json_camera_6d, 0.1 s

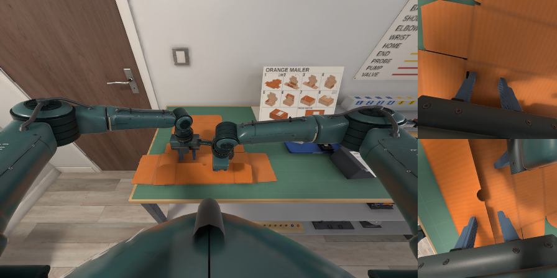R 28 96 556, -10 51 86, 0 -86 51, 41. L -92 79 619, 0 70 71, 100 0 0, 43. Base. Head 0 45. Camera 1356, 0 -71 -70
{"right": {"position": [0.028, 0.096, 0.556], "rotation": [-0.995, -0.047, -0.085, -0.002, -0.861, 0.509], "gripper": 0.041}, "left": {"position": [-0.092, 0.079, 0.619], "rotation": [-0.006, -0.711, 0.703, 1.000, -0.004, 0.005], "gripper": 0.043}, "base": [0.000, 0.000, 0.000], "head": [0.001, 0.785]}

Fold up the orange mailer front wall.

{"right": {"position": [0.029, 0.106, 0.575], "rotation": [-0.995, -0.052, -0.085, 0.003, -0.868, 0.496], "gripper": 0.040}, "left": {"position": [-0.093, 0.086, 0.623], "rotation": [-0.001, -0.699, 0.715, 1.000, 0.004, 0.005], "gripper": 0.044}, "base": [0.000, 0.000, 0.001], "head": [0.002, 0.784]}
